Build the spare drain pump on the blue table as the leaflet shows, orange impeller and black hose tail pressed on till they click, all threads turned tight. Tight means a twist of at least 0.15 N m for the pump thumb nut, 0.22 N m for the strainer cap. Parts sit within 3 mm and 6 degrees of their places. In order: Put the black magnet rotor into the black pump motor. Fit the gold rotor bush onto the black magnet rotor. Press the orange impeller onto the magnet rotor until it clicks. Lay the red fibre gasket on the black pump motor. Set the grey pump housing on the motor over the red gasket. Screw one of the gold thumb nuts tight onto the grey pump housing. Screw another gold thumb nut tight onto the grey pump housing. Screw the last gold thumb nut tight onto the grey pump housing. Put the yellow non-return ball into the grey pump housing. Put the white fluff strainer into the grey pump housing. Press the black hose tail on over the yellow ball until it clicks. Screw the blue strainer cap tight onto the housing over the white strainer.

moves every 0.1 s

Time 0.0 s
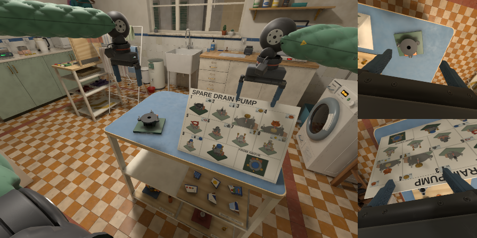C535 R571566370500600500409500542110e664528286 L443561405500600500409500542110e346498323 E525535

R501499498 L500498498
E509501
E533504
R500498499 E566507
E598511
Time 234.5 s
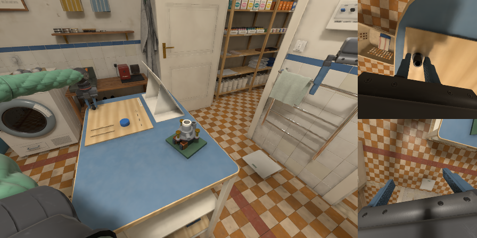C536 R602543330500600500423500563110e684522241 L355625454500600500592500538029e334547330 E526536

L501498498500500500480
hold
hold
hold
hold
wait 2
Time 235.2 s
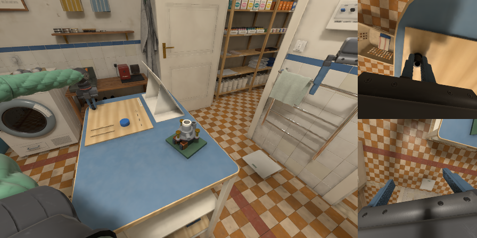C536 R602543330500600500423500563110e684522241 L355625454500600500592500538016e335547330 E526536

hold
L500489498
L500480497
L502466495
L506455491500501500500
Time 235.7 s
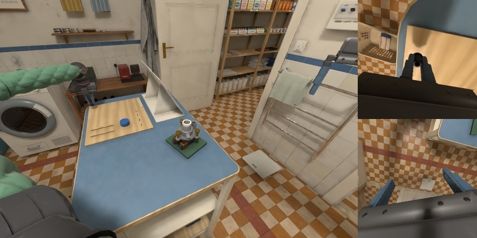C536 R602543330500600499423500563110e684522240 L356615453500600500592500538016e334548328 E526536

L515450481500502500500
L524452471499503500500
L533463462499504500500
L540476457499505500500
L544488456499506499500e496523491
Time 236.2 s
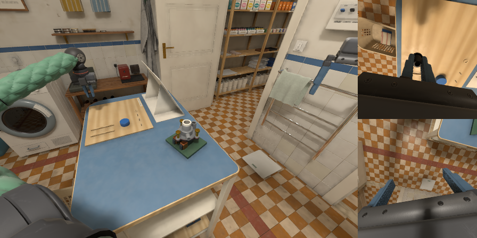C536 R602542330500600500423500563110e684522241 L372595436500600501595500531016e329564320 E526536

L548492455499507499500e497516492
L550495457499508500500e499510496
L551494460499508500500
L552494461499508499500
L554495462499508499500
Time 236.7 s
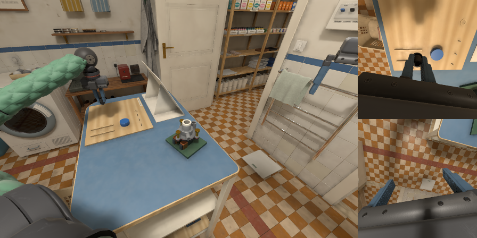C536 R602542331500600499423500563110e684522241 L399592415500600501598500517016e328573317 E526536

L555495464499508500500
L556494467499508500500
L559494469499508499500
L560494471499508499500
L560494473499507499500e515431523
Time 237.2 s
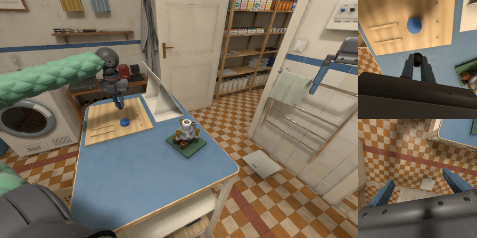C536 R602542331500600499423500563110e684522241 L430589399499600501600501503016e330555323 E526536

L561494475499507499500
L561494479499508499500
L561494482500508499500
L563494483500508499500e545434533
L564494485500508499500
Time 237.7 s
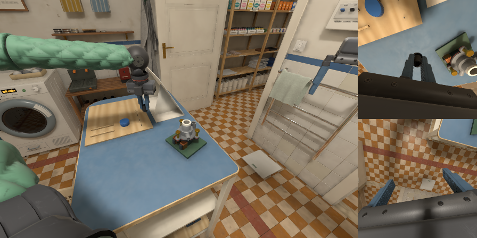C536 R602543331500600499423500563110e684522241 L460587391499600501599501489016e346518338 E526536

L563495488499507499500
L564495491499507499500
L565495493500507499500
L565496495500507499500
L564501497500506499500e566480532
